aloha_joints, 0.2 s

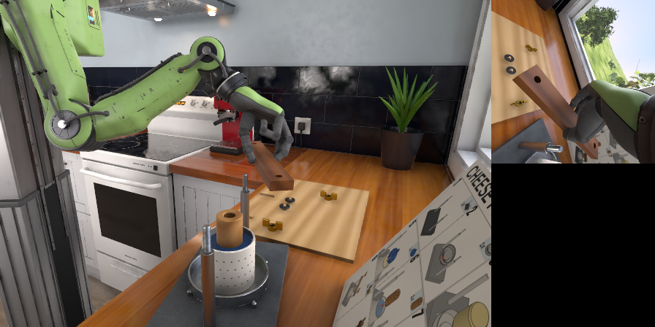R joints 13 16 111 -84 -10, 536 -295 216, 3 -38 -93, 100 8 0, 34, tips 15 20 124, 24 69 126, 6 69 125, -10 43 55. Torso joints 940. Base. Camera 442 -855 373, 9 95 -29, 100 -9 1
[0.229, 0.284, 1.931, -1.472, -0.177, 0.35, 0.015, 0.020, 0.124, 0.024, 0.069, 0.126, 0.006, 0.069, 0.125, -0.010, 0.043, 0.055, 0.940, 0.000, 0.000, 0.000]

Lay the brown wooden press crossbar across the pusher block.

[0.176, 0.429, 2.005, -1.525, 0.035, 0.20, 0.018, 0.052, 0.114, 0.022, 0.052, 0.121, 0.005, 0.055, 0.120, -0.010, 0.043, 0.056, 0.940, 0.000, 0.000, -0.001]
